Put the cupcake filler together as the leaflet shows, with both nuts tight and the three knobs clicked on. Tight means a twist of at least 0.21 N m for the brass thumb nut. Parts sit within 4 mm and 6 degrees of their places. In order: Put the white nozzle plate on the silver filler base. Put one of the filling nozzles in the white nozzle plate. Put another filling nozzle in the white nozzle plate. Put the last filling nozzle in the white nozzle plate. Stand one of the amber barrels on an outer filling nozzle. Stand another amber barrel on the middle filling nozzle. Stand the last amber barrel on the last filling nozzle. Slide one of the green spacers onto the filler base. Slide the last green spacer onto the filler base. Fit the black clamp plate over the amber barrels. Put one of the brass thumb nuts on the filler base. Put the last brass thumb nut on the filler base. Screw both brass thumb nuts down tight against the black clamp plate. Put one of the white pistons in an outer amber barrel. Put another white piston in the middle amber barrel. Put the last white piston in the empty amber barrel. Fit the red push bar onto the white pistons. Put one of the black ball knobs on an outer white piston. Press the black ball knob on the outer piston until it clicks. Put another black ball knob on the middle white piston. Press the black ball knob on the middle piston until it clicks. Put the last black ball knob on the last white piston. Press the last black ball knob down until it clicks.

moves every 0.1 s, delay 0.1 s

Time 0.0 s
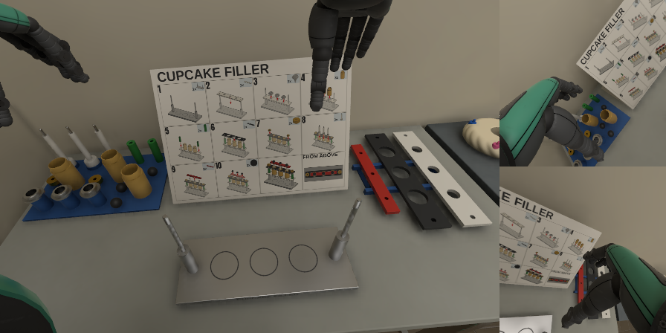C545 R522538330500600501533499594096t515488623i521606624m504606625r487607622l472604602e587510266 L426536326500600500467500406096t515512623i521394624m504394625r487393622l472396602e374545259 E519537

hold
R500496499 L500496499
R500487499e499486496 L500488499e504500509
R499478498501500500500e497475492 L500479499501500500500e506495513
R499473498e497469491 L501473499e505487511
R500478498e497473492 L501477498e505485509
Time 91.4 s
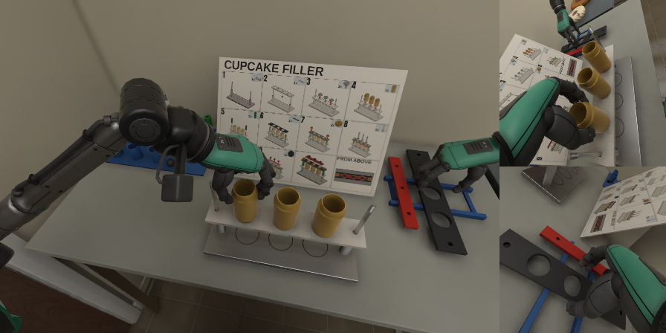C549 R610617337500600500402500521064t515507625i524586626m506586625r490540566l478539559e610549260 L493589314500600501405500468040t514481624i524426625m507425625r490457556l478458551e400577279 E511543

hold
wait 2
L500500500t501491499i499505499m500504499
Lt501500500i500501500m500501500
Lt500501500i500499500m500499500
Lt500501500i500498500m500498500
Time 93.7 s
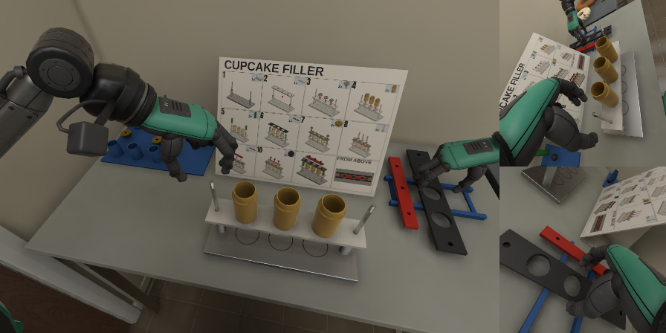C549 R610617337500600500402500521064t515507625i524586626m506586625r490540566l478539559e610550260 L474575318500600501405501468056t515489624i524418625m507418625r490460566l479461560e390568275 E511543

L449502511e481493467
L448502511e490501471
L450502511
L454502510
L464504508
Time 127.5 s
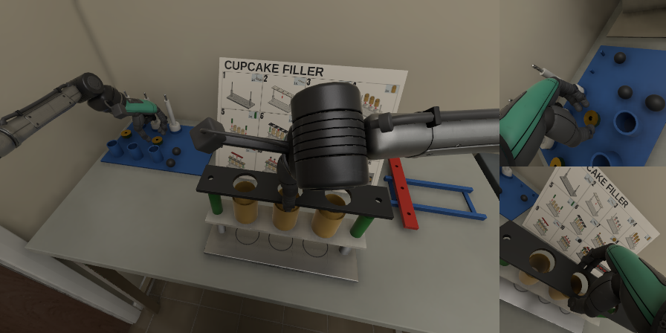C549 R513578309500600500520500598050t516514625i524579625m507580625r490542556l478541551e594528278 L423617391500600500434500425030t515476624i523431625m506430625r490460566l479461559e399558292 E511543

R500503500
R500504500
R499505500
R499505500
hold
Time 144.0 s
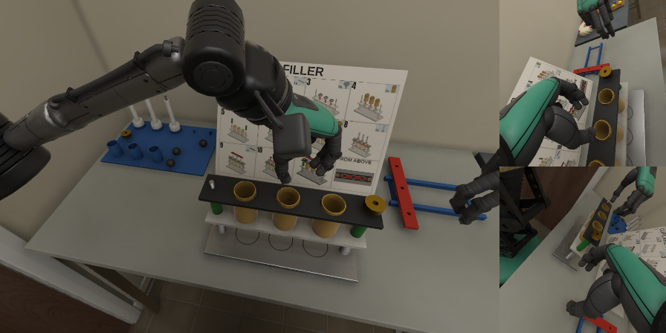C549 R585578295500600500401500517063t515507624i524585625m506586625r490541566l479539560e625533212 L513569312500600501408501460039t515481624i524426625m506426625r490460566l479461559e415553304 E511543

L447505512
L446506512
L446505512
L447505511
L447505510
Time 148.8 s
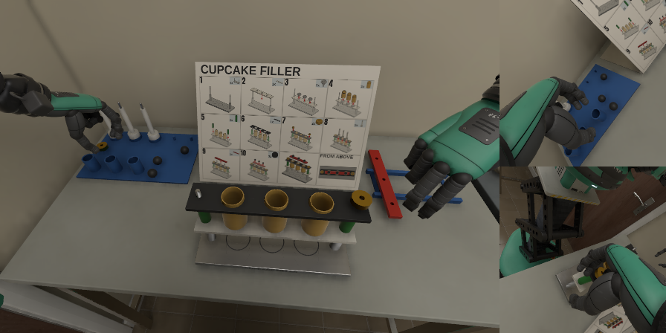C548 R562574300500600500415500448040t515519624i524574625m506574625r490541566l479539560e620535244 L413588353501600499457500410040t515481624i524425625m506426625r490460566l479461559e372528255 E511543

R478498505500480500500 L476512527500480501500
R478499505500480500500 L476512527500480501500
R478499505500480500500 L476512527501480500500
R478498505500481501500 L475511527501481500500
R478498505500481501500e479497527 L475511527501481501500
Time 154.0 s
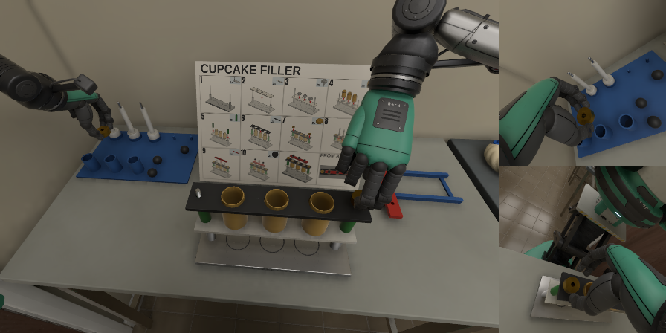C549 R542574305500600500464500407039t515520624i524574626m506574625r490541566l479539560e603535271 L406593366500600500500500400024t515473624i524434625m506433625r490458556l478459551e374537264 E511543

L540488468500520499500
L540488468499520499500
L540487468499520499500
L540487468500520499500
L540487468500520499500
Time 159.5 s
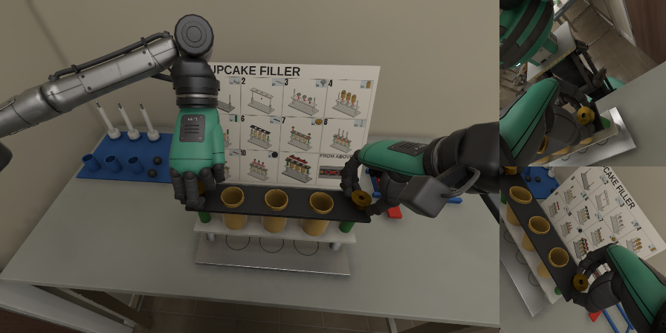C548 R542581305500600500460500592025t515526624i524567625m507567625r490542556l478542551e623534235 L474581312500600500502500600026t515474624i524433625m506433625r490459558l479459553e407548301 E511543

R499499501499493500500t499500500i501500500m500501500r500499500l500500501 L499500501500493500500t500500501i500500501m500500501r500501501l500501501e493495497
R500499500500479500500t500499500i500501500 L499500500500479500500t500501500i500499500m500499500e483489491
R500500500500464500500t500499500i500502500m500502500 L499500500500463500500t500502500i500498500m500499500
R500500500500454500500t500498500i500503500m500503500 L500500500500453500500t500503499i500498499m500498499
R500500500500451501500t500497500i500503500m500503500 L500500500500450500500t500504500i500497500m500497500
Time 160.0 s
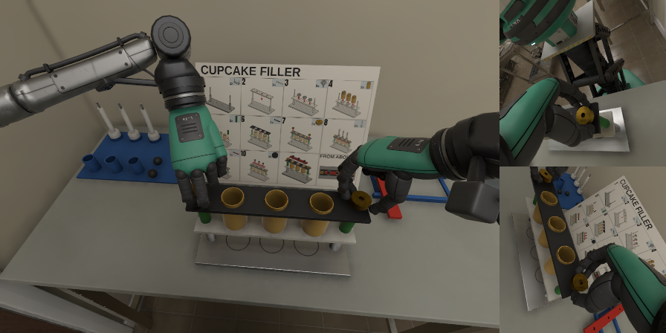C548 R542581306501600499429501570029t514524625i524569625m507568625r490542557l478542552e624534234 L473581313499600500465500594030t515476624i524431626m506431626r490460559l478460554e400545298 E511543

R500499501500449501500r500500502l501500501 L500499500500448499500t500502500m500497500
R500500500500448501500m500502500r500500504l501499503 L500498500500447499500i500497500m500498500r500500502l500500502
R499500499500447501500i499501500r500499503l500499503e486504537 L500498500500447499500i499499500r500501503l501501502
R500500499500447501500r500499506l500498505 L500499499500446499500r500502503l501501503
R500499500501448500500t501500500l500499503 L500499499500447499500r500500502l501501503
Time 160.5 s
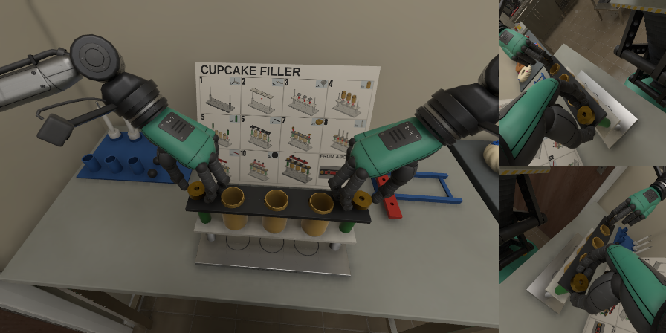C548 R542581305500600500401500484035t514522625i524571625m507572625r490541560l478541555e619536247 L473581313499600500403499526036t515478624i524428626m506428625r490460561l479461555e383541280 E511543

R500500500501449500500r500500504e475502540 L501498499500448499500r500500502l500500502
R500500500500449500500r500500502l501500502 L501498499500459499500r500500502l500500502
R500500500500448499500r500500502 L501498499500478499500r500500502
R500500500500457499500e476498527
R500500501500477499500 Lr500499501l500499501
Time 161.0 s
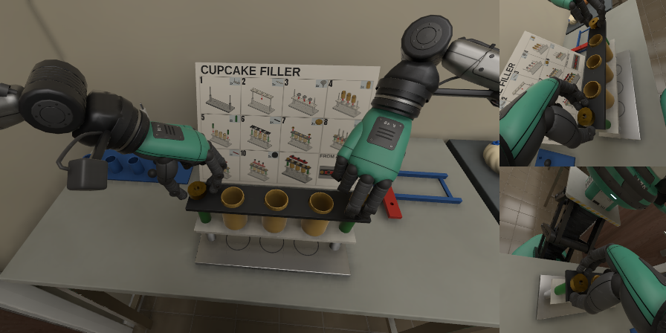C548 R542581305499600500453500412035t515522625i524572625m507572625r490540566l479540559e607538267 L473581313500600500409500459036t515478624i523428626m506428625r490461565l479461559e376536267 E511543

Lr500499501
Ll500500501
hold
hold
R500500500500501500500t500503500i500498500m500498500 Lt500498500i500503500m500502500
R500500500500502500500t500505500i500495500m500495500 L500500500500502500500t500495500i500505500m500505500
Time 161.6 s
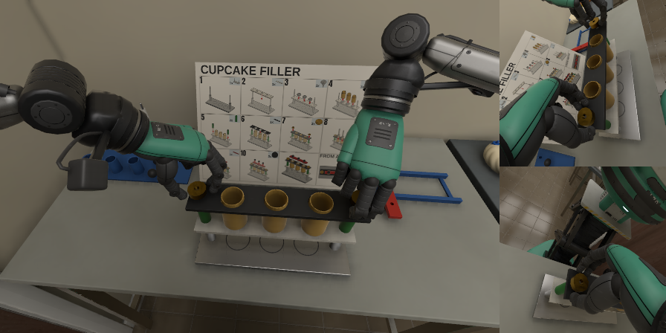C548 R542581306500600500464500407035t515522625i524572625m507572625r490540566l479540559e603537270 L473581313500600500409500460036t515478624i523428626m506428625r490460566l479461560e376536267 E511543

R500500499500506500500 L500500500500507500500t500498500i500502500m500502500
R500499499500514500500t500505499i500498500m500498500r500500499 L500500500500514500500t501495499i500502499m500502499l500500499
R500500500500529500500t501510498i500497499m500497499r500500497l500500498 L500500500501528500500t501491498i500504499m500503499r500500497l501500498
R501500500500543499500t501514496i499495498m499496498e524499472 L500500500501542500500t501486497i499506498m500505498l501500497
R501500500500550500500t502511497r500500497l501500497 L501500500500550500500t500488497i499507498r500500497
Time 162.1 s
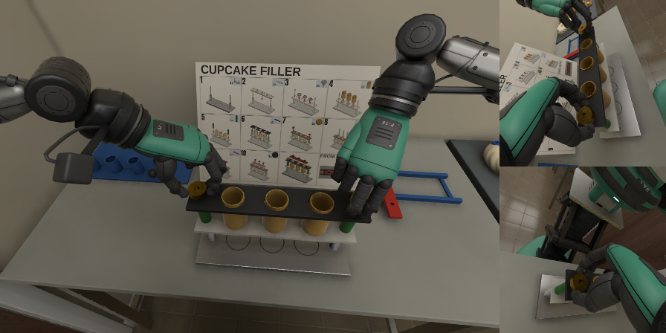C548 R542581306500600500444500417026t514526624i524568625m507568625r490540565l479540559e607538267 L473581313500600500402500481027t516474624i524432625m506432625r490460565l479461559e377537270 E511543

R500500499500551500500t503511498i499494499m500495499r500500497 L501499500500552500500t499488497i499507498m500505498r500500497l501500497e524513538
R500499499500551500500t503512497i499493499r500500497l501501498 L501499500500553500500m500505499
R500499499500551500500t503514497i499493499m500495499r500500497l500500498 L501499500500553500500r500500497l501499498
R500500499500551500500t502512497i499494499r500500497l500500498e517492461 L501499499500552500500r499500497l500500498
R500500499501551500500t502509498i499496499m500497499l500500498 L501499499501552501500e537506534
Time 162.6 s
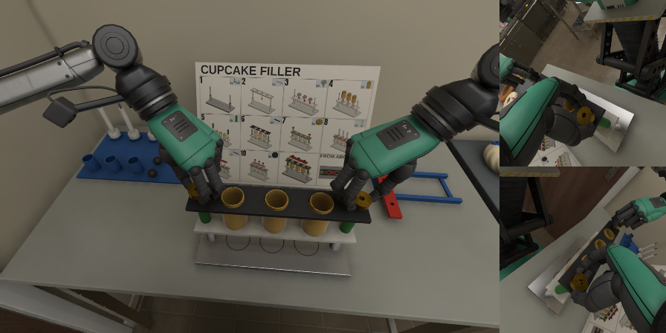C548 R542581305501600499400501495025t515527624i524567625m506567625r490540561l479540555e619537247 L473581312500600500427501568025t516473624i523433625m506433625r491460560l480461555e389544288 E511543

R500500499501551500500t502507498i500497499m500499499r500501497l500501498 L501499499501551501500r500499498l500500498
R500500499500550500500t502504499i500498499m501500500r500501499 L501499499500548501500e533494526
R500500499500549500500r499502500l500501500 L500499499500532501500
R499499500500547500500t502506499i499497500m500498500r499501501l500500501 L500499499500513501500i500506499r499499499l500499499
R499499500500533500500t502511498i499495499m499496499
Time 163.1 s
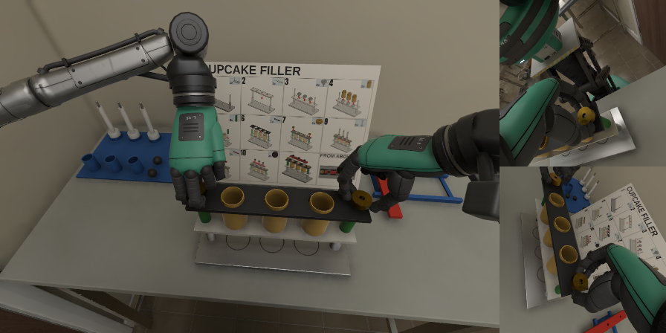C549 R542581305501600500434501575026t515527624i524568625m507567625r490541558l479541552e624533233 L474580312500600500500500600025t516473624i523433625m506434625r491459558l479461552e405544301 E511543

R499499500501515500500i499494499r500501499l500500499
Rt503510498i499496499m500497499r500501498 Lt498488497i499505499r500499499l500499499
Rt503508498i499497499m500499499
Rt503506499i499498500 Lt498491498i499504499m500502499
R500500500499497500500t501503500i500499500m500499500r500500501 L500499499501498500500t499496499i500502499m500501499
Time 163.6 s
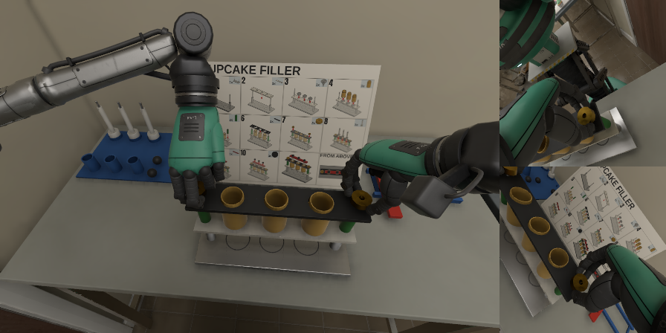C549 R542581305500600501460499591025t514526624i524567625m506567625r490543557l478541552e623533235 L474580312500600499502501600025t516473624i524433625m506434625r490458556l478459551e406544301 E511543

R500500500499493500500t499500500i501500500m500500501 L500499499501493500500t501500500i501500500m500499500r500501501l500501501e495496497
R500500500500480500500t500499500i500501500m500501500 L500500499500479501500t500501500i500499500
R500500499500464500500t500499500i500502500m500502500 L500500500500463501500t500501500i500498500m500498500
R500500500500454500500t500498500i500503500m500503500 L499500500500453500500t501502500i500497500m500497500
R500500500500451500500t500497500i500504500m500504500 L499500500500450499500i500497500e463493469
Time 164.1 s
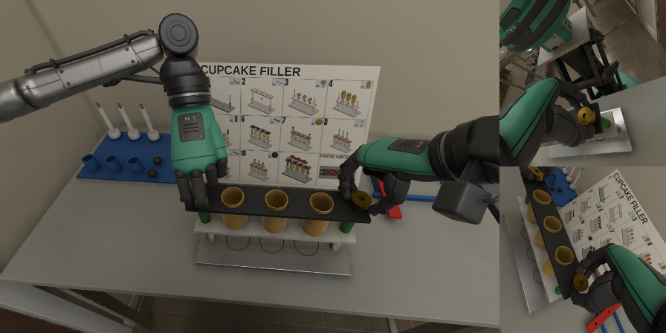C548 R542581305500600500435500576029t514524625i524568625m506568625r490543558l478541552e624534234 L474581312499600500473500596029t515476624i524432625m506432625r490459557l478460552e400544298 E511543

R500499500500449501500t500497500m500503500l500500501 L499500500500448499500
R500499500500448501500i500501500r500500502l501498503e490503531 L499500500500447500500t499501500m500498500r500500503l501501502
R500499500500447501500r500497504l501498505 L499499500500446500500i499499500r500501504l501502503
R500500500500447500500r500497504 L499500500500446499500t499501500l501501505
R500501500500448500500t501500500r500500502l500500503e479504540 L499500500500447499500m500499501
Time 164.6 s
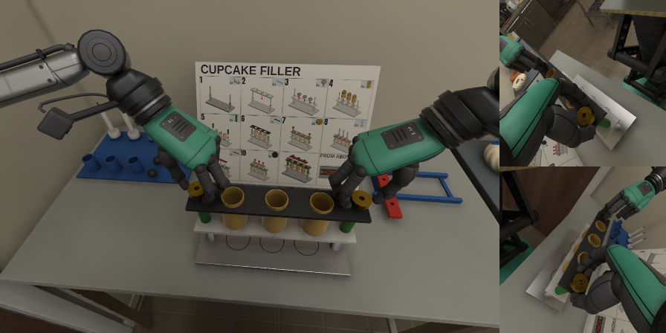C548 R542581305500600500400500494035t514521625i524572625m506572625r490542560l479539555e620535247 L473581312499600500406499535034t516478624i524429625m506429625r490459560l479461554e383539280 E511543

R500500500500449500500r500500502l500500503 L500499499500449499500r500500502
R500500500500449500500r500500502l500500502 L501499499500459499500r500500502l500500502
R500500500500448500500r500500502e472499535 L501499499500478499500r500500502
R500500500500457500500r500500502l501500501 Lr500500502l500500502
R500500500500477499500r500500502 Lr500500502
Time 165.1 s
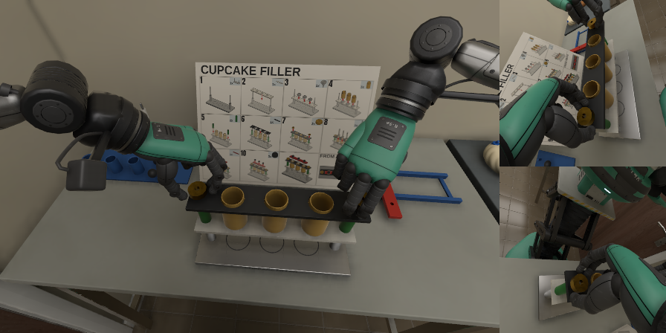C548 R542581305499600500446500416035t515521625i524572625m506572625r490540564l478539559e607537267 L473581313500600500408500460035t516478624i523428625m506428626r490460563l478461558e376535267 E511543

Lr500500502
hold
Lr500500501
hold
Rt500504500i500497500m500498500 Lt499498500i500501500m500503500
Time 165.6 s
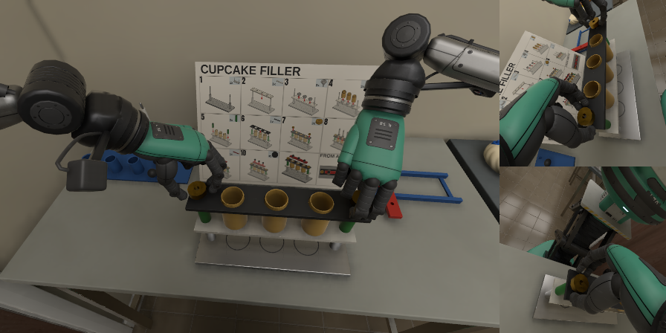C548 R542581305500600500464500407035t515521625i524572625m506572625r490540566l479539560e603537270 L473581313500600500408500460035t516478624i523428625m506428626r490460566l478461560e375535267 E511543

Rt500503500i500499500m500499500 Lt499495500i500504500m500506500
R500500500500502500500t500508498i499497499m500497499r500500499l500500499 L500500500500501500500m500505500
R500500500500506500500t500503500i500497500m500496500r500500501l500501500 L500500500500506500500t500499500i500499500m500501500
R500500500500512500500t500505499m500498500r500500499l500500499 L500500500500512500500t501496499i500500499m500502499r500500499l500500499
R500499499500527500500t501509498i500496499m500497499r500500498l500500498 L500500500500527500500t501490497i500503499m500504498r500500497l501499498
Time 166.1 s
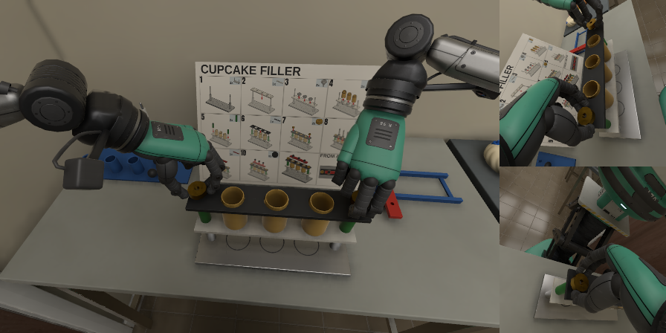C548 R542581305500600500458500409028t515525624i524568625m506568625r490540566l479539559e604537270 L473581313500600500406500465029t515475624i523431625m506432626r490460566l478461560e376535267 E511543

R501499499500542500500t501510498r500500497e524498472 L500500500500542501500t501486496i499506499m500506497l501499497
R501499499500549500500t502510498r500500497l501501497 L501500500501550500500t499488497r500500497
R500499499500551500500t503511497i499496499m500497499r500500497 L501499500501552500500i499505499m500507498r500500497l501500498e523509537
R500499499500552500500t503512497i499495499m500496499r500500497l501501498 L500499499500552500500r500500497l500500498
R500499499501552500500r500500497l500500498 L500499499500552500500r500500497l500500498
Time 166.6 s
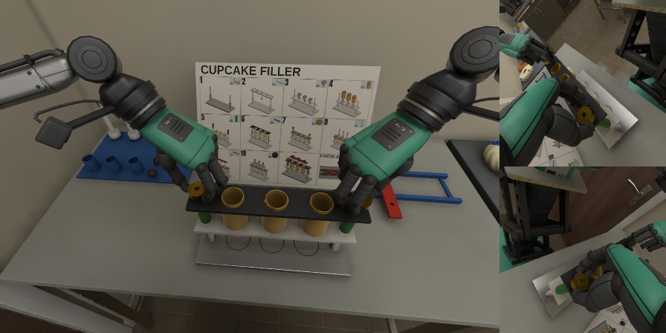C548 R542581305501600500406501465025t514528624i524568625m506568624r490540562l479540556e615537256 L473581312500600500410500543025t516473624i523432625m506433625r490460561l479460556e382539279 E511543

R500499499501552500500t503513497i499493499m500495499l500500498 L500499499500552500500t499488497r500500497l500500498
R500499499501552500500r500501497l500500498e514491463 L500499499501552501500e536505535
R499499499500551500500l500501498 L500499499501552501500r500499498l500499498
R499499499500549501500t502510498i499494499m500496499r500501498l500501498 L500499499500550501500e534498526
R499499499500549501500t502508498i499496499m500497499r500501498 L500499499500534501500
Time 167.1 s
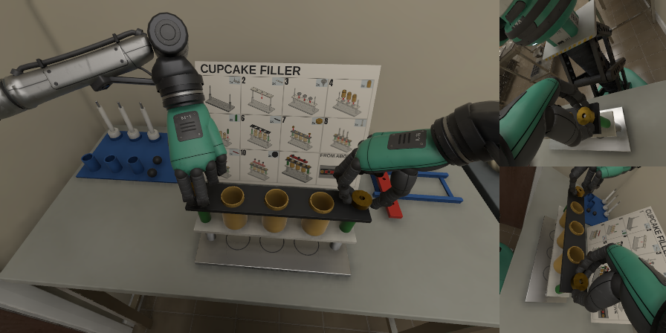C549 R542581305501600499416501554024t514528624i524567625m506567625r490541558l478541553e623533236 L474580312501600500481500598025t516473624i523433624m506433625r490459558l479460553e399543297 E511543

R500499499500548500500t502506499i499497500m500499500l500501499 L499499499m500506498r499499499l500499499
R500499500501535500500t502505499i499498499r499501500 L499499499501503501500
R499499500501517500500t502504499m500499500r499501501l500500501
R500499500t503503499i500498499m500500499r500500503l501499502 Lr500499499l500499499
Rt503504499l501498503
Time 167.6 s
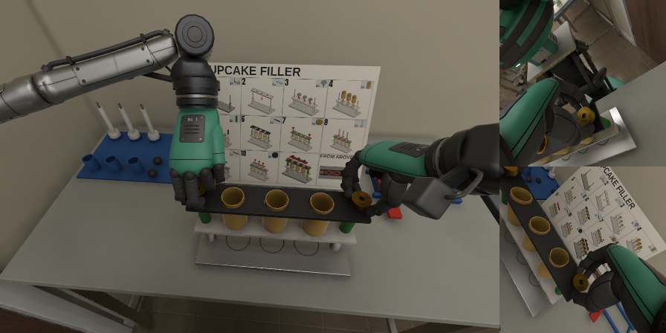C548 R542581305499600500460499592026t514526624i523567625m506568625r490542557l478542552e624533234 L474581312500600500503500600025t516473624i523433624m506433625r490458557l478458552e406543301 E511543

Rt502508498i500497499m500498499l501499502
Rt502512497i499494499m500496499r500500499l500500499
Rt502515497i499493499m500495499r500501498
R500499499m500495499l500501498
Rt502513497r500501498
Rt501510497i499495498m500497499l500501499
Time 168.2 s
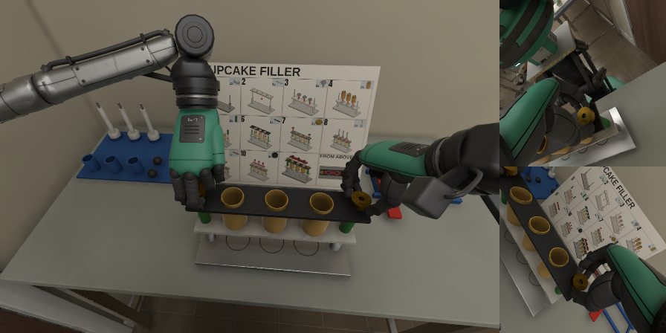C548 R542581305499600500460500592024t516528624i524567626m506567625r490542558l478541552e623533235 L474581312500600500502500600025t516473624i523433624m506433625r490458556l478458551e406543301 E511543

Rt501507498i499496499m500498499
Rt501505499i499497499m500499500
R500499499499499499500t501503500i499498500 L499499499500499500500t499492498i500502500m500504499
R500499499500496499500t500501500i500499500m500499500 L499499499500496500500t500498500i500501500m500501500
R500500500500488500500t500499500i501500500m500500499 L499499500500488500500t500501500i500499500m500499500
R500500499500473501500i500501500m500501500 L499500500500472500500t501501500i500498500m500499500e481497488
R499500499500459500500t500498500i500502500m500502500 L500500500500459500500t501502500i500498500m500498500
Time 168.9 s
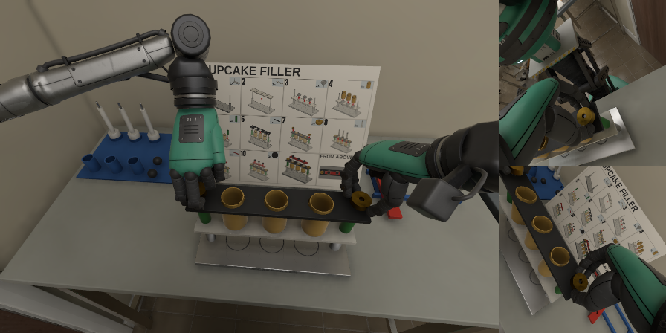C548 R542581305500600500453500588027t516526625i524569626m506568625r490543556l478542551e623533234 L473581312500600500494500600027t515475624i523433625m506432626r490458556l478458551e404543300 E511543

R499499500500452500500t500497500i500502500m500503500 L500500500500452499500i500498500
R500499501500450501500i500503500m500503500 L499499500500449499500t500502500
R500500500500449501500t500497500i500501500m500502500r500500501l500499501e492502526 L499499500500448499500m500498500r500502502l500501501e465491463
R500500500500448501500r500499502l501498503 L500499500500447499500i500499500r500502506l501502504
R500499500500447501500t499498500r500498506l500499502 L500499500500447499500t500501500l500501503
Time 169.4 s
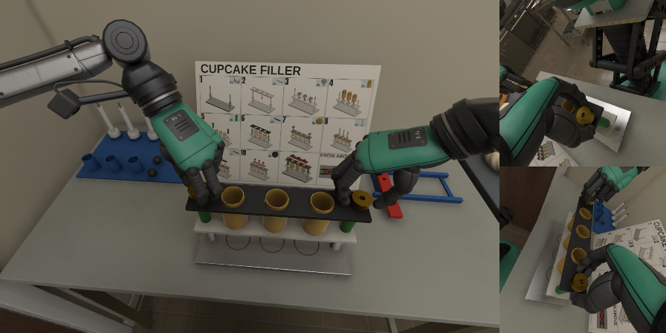C549 R542581305501600499403501524034t516523625i524572626m506572625r490543557l478542552e622534240 L473581312499600500422499562032t515477624i523430625m506430626r490458556l478458551e388540286 E511543

R499500500500447501500r500499504l501499505e480504542 L500500500500447499500l501502505
R499500501501448500500i499500500r500499503 L500500500500447499500i500499500r500500502l500500503
R500500501501449500500r500500502l500500503 L500499499500450499500r500500502l500500503
R500500500500449500500l500500502e473500536 L501498499500466499500r500500502l500500502
R500500500500450499500r500500502 L501499499500486499500r500500502
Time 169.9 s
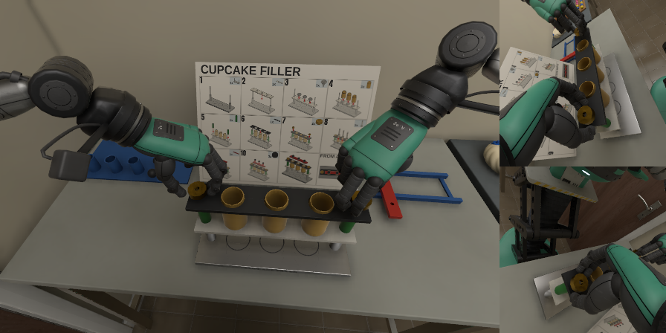C548 R542581305499600500424500435035t515521625i524572626m506572625r490541562l479540557e612537261 L473581313499600500404499472034t515478624i523429625m506429626r490460563l478460557e376535268 E511543

R500500501500465499500r500500502 L501500500r500500502
R500500500500485499500l500500501 L500500500500500500500r500500502l501500501
Rr500500502
Rl500499501 Ll500501501
Rr500499501
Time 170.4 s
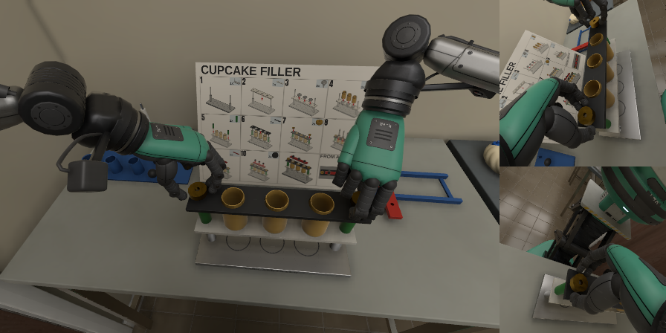C548 R542581305500600500464500407036t515521625i523572626m506572625r490541565l478540559e604536270 L473581313500600500409500460035t515478624i523428625m506429626r490460566l479460559e376535267 E511543

hold
R500500501
R500501501 Ll501500500
hold
hold
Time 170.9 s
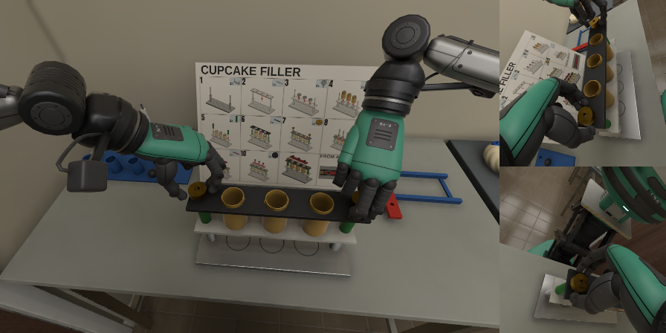C548 R542581306500600500464500407036t515521625i523572626m506572625r490540566l478539560e604536270 L473581313500600500408500460035t515478624i523428625m506429626r490460566l478461560e376535267 E511543

L500500500
hold
Rt500505500i500495500m500496501 Lt500496500i500502500m500505499
L500500500500501500500i500503500
R500499500500503500500m500495500 L500500500500503500500t500496500i500503501m500503500
R500500500500508500500t500505499i500497499m500498499 L500500500500508500500t500501500i500503500
R500500500500518500500t501509498i500495499m500497498r500500497l501501498 L500500500500517500500t500498500i500499500m500501500
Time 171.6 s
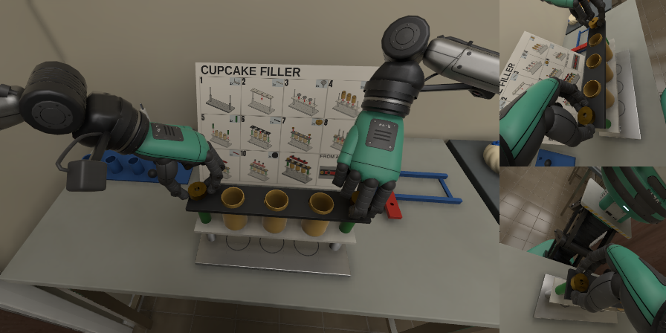C548 R542581306500600500462500407028t515525625i523568626m506569626r490540566l478539560e604537270 L473581313500600500408500462029t515475624i523431625m506432625r490460566l479461560e376535267 E511543

R500500500500533500500t501510497m500496498e519498480 L500500500500533501500t500493499i500501500m500503499r500500498l500500498
R500499500500545500500i499494499r500500497l501501497 L500500500500546501500i500501500r500500497e512506527
R500499500500550500500t502509498r500500497 L500499500500551500500t500492498i500504499m500505498r500500497l501500497
R500499500500551500500m500496499l500500498 L500499499500552499500t500491498i500504499r500500497
R500499500500552500500r500500497l500500498e523495458 L500500499500552499500m500506498r500500497l501499497
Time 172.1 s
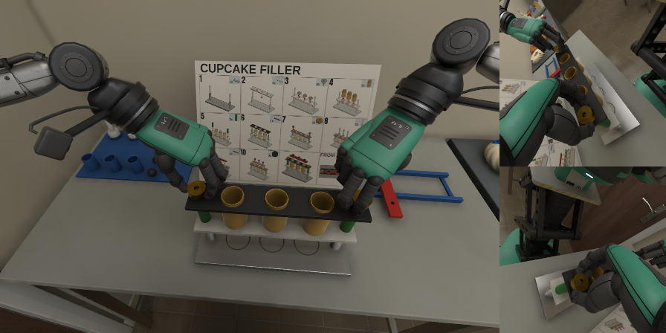C549 R542581305501600500415500447025t515527624i524567626m506568625r491540562l479540557e613536258 L473580312499600500403499523026t516473624i524431625m506433625r490460563l479461558e381537277 E511543

R500499500500552500500 L500499499501552500500r500500497
R500499499501551500500t501508498m500497499r500500497l500501498 L500499499501552501500i499504499r500500497l500500498
R500499499501551500500t501507499i499495499m500498500l500501498 L500500499500552501500t501491497r500499497l500500498
R500499500500550500500t501506499r499501498l500501498 L500499499500551500500
R499499500500549500500t501505499i499496499m500499500 L499499499500544500500t501491498i500502500m500505499r500499498l500499498e529500521
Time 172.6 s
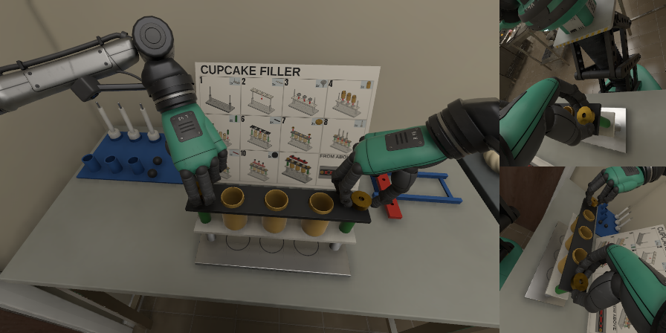C548 R542581305501600500407501537025t515527624i524567626m506567625r491540559l479541553e622534238 L474581312500600500462500593025t515473624i523432625m506434625r490460559l479460554e397542296 E511543

R499499500500549500500t501504499i499497499r499502500 L499499499501525501500t501488497i500503499
R499499500500545500500t501503499m501500500r500501501l500499501 L499499499501508501500t501486497i500504499m500506498r499499498
R499499500501528500500i499498499r500500503l501499502 Lt500487497m500505498l500499499
Rl501499503 Lt500488497i499502499r500499499
R500499500500502500500t502508498i499497499m499498499l501500501 Lt500490497m500504498r500498499l500499499
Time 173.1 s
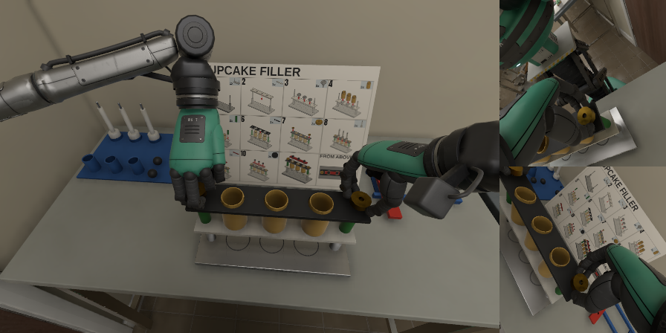C548 R542581305500600500458500591027t515525624i524566625m507568625r490541559l478540554e623533235 L474581312500600499503501600025t516473624i524433625m506434625r490459556l479459552e406542302 E511543

R500499500t502512498i499495499m499497499r500501499l500501499 Lt500491498i500501500
Rt502514497i499494499m499496499r500501497l500500498 Lt500490498i500502500
R500499500500499500500t501510498i500495499m500497499r500500498l500500499 Lt500492498m500503499
R500499500500496500500t500502500i500499500m501500500r500499501l500500501e500496499 L499499499500496500500t500498500i500501500m500501500
R500499500500490500500t500499500i500501500m500501500 L499499500500489500500t500501500i500499500m500499500r500501500
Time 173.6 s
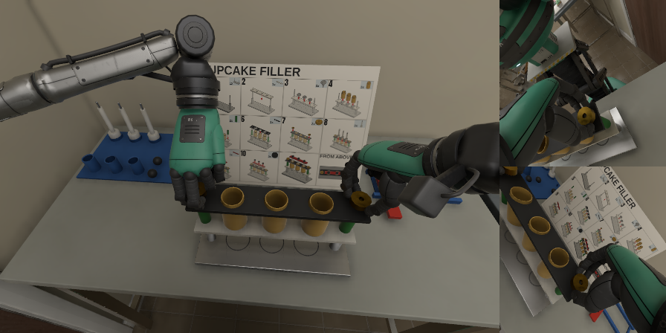C548 R542581305500600500459500591025t515526624i524566625m506567625r490542558l478540553e623533235 L474581312500600499503501600025t515474624i524433625m506434625r490457556l478458551e406542302 E511543

R500500500500475500500t500498500i500502500m500502500 L499499500501473500500t500501500i500498500m500498500
R500500500500460500500t500498500i500502500m500503500 L499500500501459500500t501501500i500497500m500498500
R500499500500453500500t499498500i500503500m500503500 L499500500500452500500t501502500i500497500m500498500e466495473
R499499500500452500500 L499500500500451500500i500499500
R500500500500451501500m500502500r500500502l501500501 L499500500500449500500i500501500m500498500r500500501l500500501
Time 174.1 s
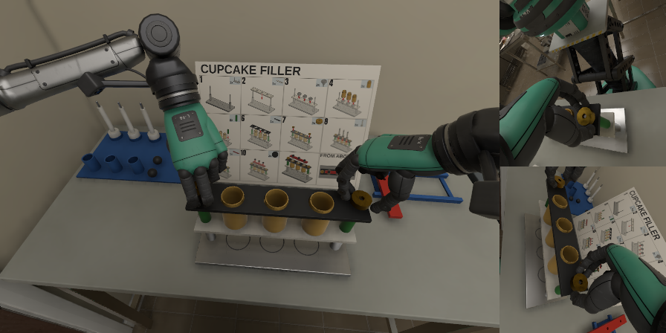C549 R542581305501600500420501559031t515523625i524569626m506570625r490541560l478541555e623532235 L474580312500600500452500588031t516476624i524430625m506432625r490458556l478458551e395541294 E511543

R500500500500449501500t500499500i500501500l501499503 L500501500500447500500t500501500i500501500m500497500r500500503l500500503
R499500500500447501500i500501500r500500502l501498503e485503538 L500500500500446499500t499501500i500499500r500501503l500501503
R499500500500447501500r500500502l500499503 L500499500500446499500r500502506l501502505
R500499500500448500500r500500502 L499499500500447499500r500501504
R500500500500449500500r500500502l500500502e474501541 L500500499500449499500l500500502
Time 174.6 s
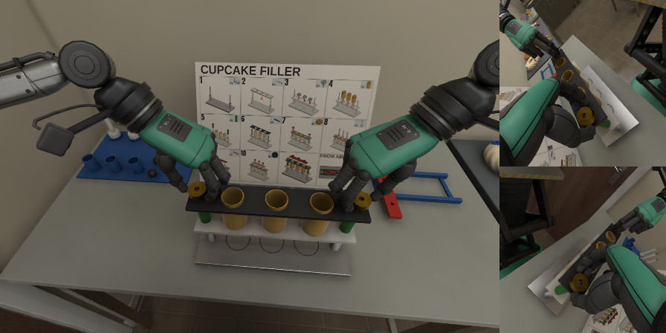C548 R542581306500600500404500471034t515522624i524572626m506572625r490541563l479539558e617535252 L473581312499600499401499512034t515478624i524429625m506428625r490459560l478459554e380537275 E511543

R500500500500449500500r500500502 L501499499501462499500r500500502l500500502
R500500500501448500500 L501499500501482499500r500500502
R500500500501461500500r500500501 Lr500500502
R500500500500482499500e489497511 L500500500r500500502l500500501
Lr500500502
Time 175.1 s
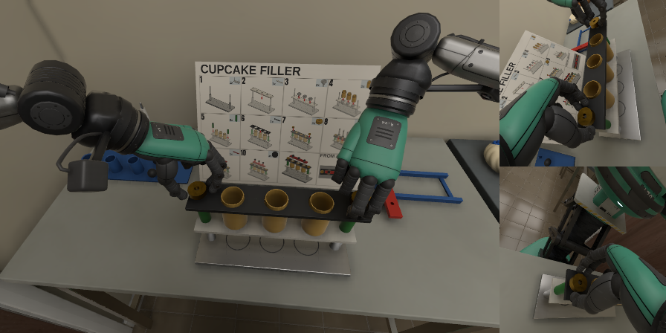C549 R542581305499600500460500408035t515522624i524572626m506572625r490541565l479539560e604536269 L473581313500600500409500459035t515478624i524429625m506428625r490459564l478460558e376535267 E511543

hold
Ll501501501
hold
R500500501t500504500i500496500m500497500 Lt500497500i500502500m500503500
Rt500505500i500495500m500495500 Lt500495500i500504500m500505500
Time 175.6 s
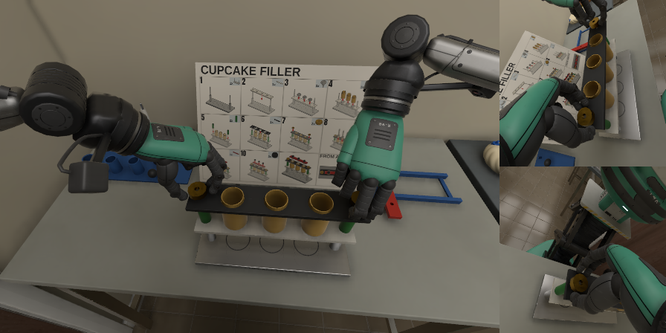C548 R542581305500600500464500407035t515522624i524572626m506572625r490540566l479539560e603535270 L473581313500600500408500460035t515478624i524429625m506428625r490459566l479461559e375535267 E511543

R500500500500502500500t500501500i500498500m500498500 L500500500500502500500
R500500499500507500500t500505499i500498499m500499499l500500499 L500500500500507500500t500499500i500499501m501500500
R500500500500514500500t501510498i499495499m500497499r500500497l500500498 L500500500500515500500t500495499i499500500m500501499r500500499l500500499
R500500500500530500500t502515496i499493498m500495498l501500497 L500500500500530501500t501489497i499503499m500504498r500500497l500500497
R500499499500544500500r500500497e525499471 L500500501500544501500t501486496i500505498m500506498l501500497
